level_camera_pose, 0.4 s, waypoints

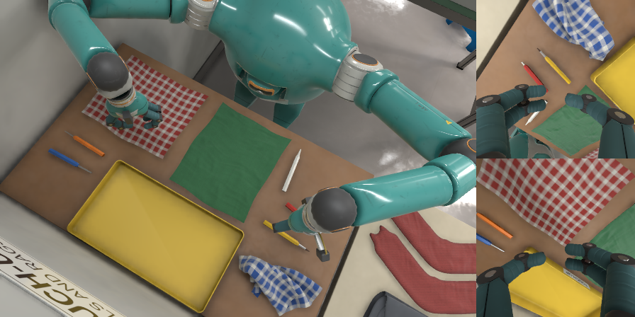R -210 732 332, 0 100 0, 98 0 21, 26, tips 0 -22 129, 12 21 130, -12 21 130. L 188 716 76, 0 100 -1, -98 -1 -19, 25, tips 0 22 130, 12 -21 130, -12 -21 130. Base. Camera 1669, 6 95 32, 100 -7 0
R447683333500600500598500521026t500500500i500500500m500500500 L547679269500600499402499481025t500500500i500500500m500500500 B500500500

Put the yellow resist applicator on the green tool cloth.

R448683333500600500598500521026 L547679269499600500402499481026 B493545500
